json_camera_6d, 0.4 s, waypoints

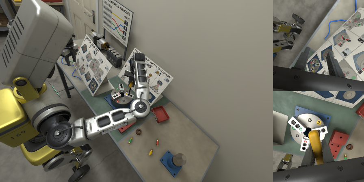R -33 -43 813, -22 62 75, 92 38 -5, 17. L -447 -198 841, -22 62 76, 40 -65 65, 43. Base. Camera 820, 21 -62 -75
{"right": {"position": [-0.033, -0.043, 0.813], "rotation": [0.320, -0.683, 0.656, 0.923, 0.382, -0.052], "gripper": 0.017}, "left": {"position": [-0.447, -0.198, 0.841], "rotation": [-0.889, -0.445, 0.108, 0.403, -0.649, 0.646], "gripper": 0.043}, "base": [0.000, 0.000, 0.000]}

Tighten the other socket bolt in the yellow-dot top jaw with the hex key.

{"right": {"position": [-0.034, -0.039, 0.818], "rotation": [0.313, -0.686, 0.657, 0.925, 0.377, -0.048], "gripper": 0.000}, "left": {"position": [-0.447, -0.198, 0.841], "rotation": [-0.889, -0.444, 0.108, 0.403, -0.649, 0.646], "gripper": 0.043}, "base": [0.000, 0.000, 0.000]}
